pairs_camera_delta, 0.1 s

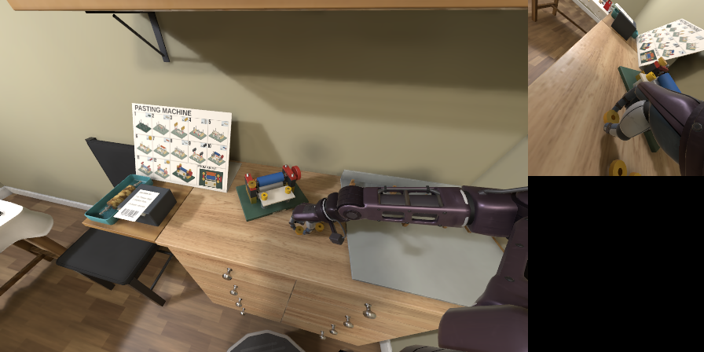R 111 167 548, 0 73 68, -88 -32 34, 10, tips 13 23 104, 14 55 105, 6 37 54, -8 35 48, -18 34 44. Base. Camera 526, 0 -73 -68

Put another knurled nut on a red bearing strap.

position x=-1 y=-32 z=-28 rotation rx=-0.1 ry=+0.0 rz=+0.0 grip=-10 thumb thumb_x=+2 thumb_y=+20 thumb_z=-6 index index_x=+2 index_y=-19 index_z=-7 middle middle_x=+0 middle_y=+1 middle_z=-2 ring ring_x=+0 ring_y=+1 ring_z=-1 little little_x=+0 little_y=+0 little_z=+0 | base forward=+0 left=+0 turn_left=+0.0
